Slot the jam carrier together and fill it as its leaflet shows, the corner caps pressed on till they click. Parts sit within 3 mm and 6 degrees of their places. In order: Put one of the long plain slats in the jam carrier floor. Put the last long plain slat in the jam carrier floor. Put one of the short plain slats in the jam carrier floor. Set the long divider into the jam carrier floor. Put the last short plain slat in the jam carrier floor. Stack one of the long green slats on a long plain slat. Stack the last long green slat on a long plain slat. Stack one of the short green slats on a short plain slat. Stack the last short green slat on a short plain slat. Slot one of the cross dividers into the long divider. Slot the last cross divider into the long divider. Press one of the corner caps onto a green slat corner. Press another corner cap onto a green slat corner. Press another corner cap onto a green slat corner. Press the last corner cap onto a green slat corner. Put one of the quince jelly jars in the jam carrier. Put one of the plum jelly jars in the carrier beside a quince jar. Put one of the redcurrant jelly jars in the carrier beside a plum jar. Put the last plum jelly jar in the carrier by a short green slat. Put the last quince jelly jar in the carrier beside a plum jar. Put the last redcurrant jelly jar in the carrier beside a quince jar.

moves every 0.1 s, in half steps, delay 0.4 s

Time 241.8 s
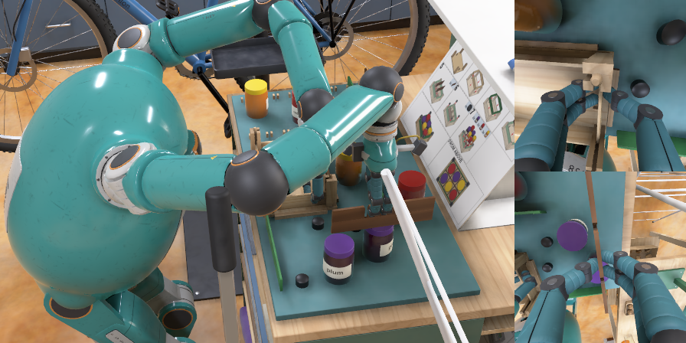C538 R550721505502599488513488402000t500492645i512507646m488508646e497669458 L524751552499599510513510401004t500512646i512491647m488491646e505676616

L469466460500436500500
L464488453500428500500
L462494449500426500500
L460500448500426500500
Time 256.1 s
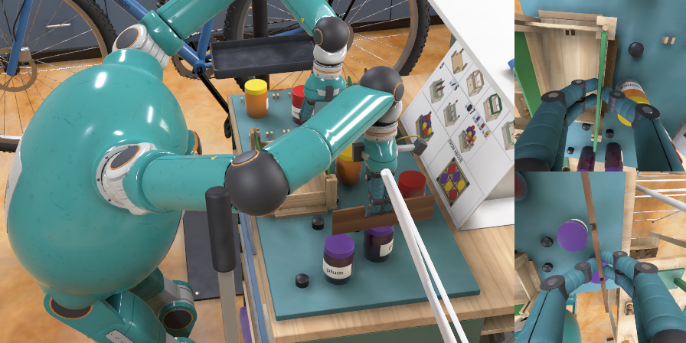C538 R550721505502599488513488402000t500491646i512506646m488508646e497669458 L529736585491599493598510515000t500507645i512492647m488491646e494664650

L500528500
L500524500
L500516500
hold
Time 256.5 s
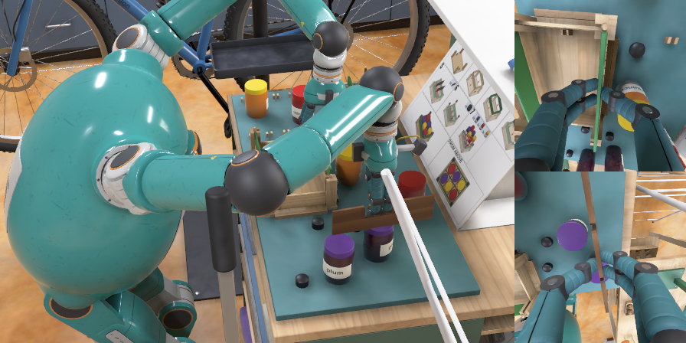C538 R550721505502599488513488402000t500491646i512506646m488508646e497669458 L529740585491599493598510515000t500507645i512492647m488491646e495666650

hold
Lt500480489i500517492m500517492
Lt500493497i500506498m500506498
L500498500t500501500i500499500m500499500
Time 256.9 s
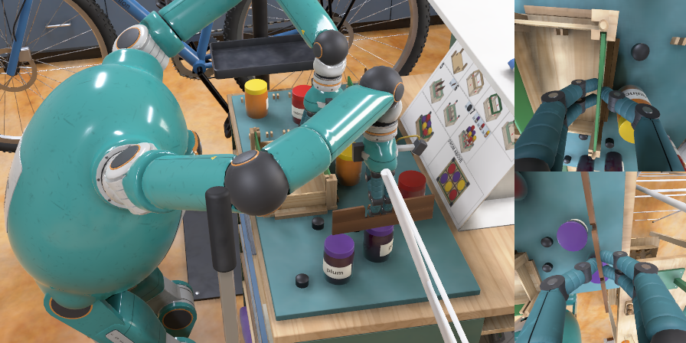C538 R549721505502599488513488402000t500491646i512506646m488508646e497669458 L529743585491599493598510515000t500507645i512492647m488491646e496667650

Rt500525486i500474484 L500496500t500502500i500498500m500498500
L500482502t500503500i500497500m500497500
L503464504t500503499i500496499m500496499e488480498
L518436518503500496500t500505500i500496500m500496500
L534416537503500490500m500498500
L552426563504500486500i500498500
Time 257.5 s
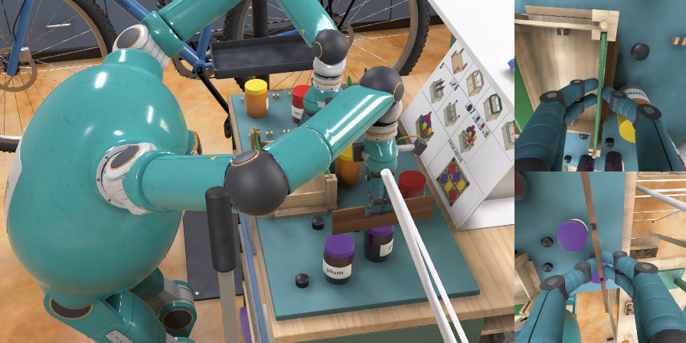C538 R550721505502599488513488402000t500491646i512506646m488508646e497669458 L529742585491599493598510515004t500510645i512490647m488489647e495666650

L567458586506502483500
L578504597509502481500
L580542597509502479500
L575566593507502481500
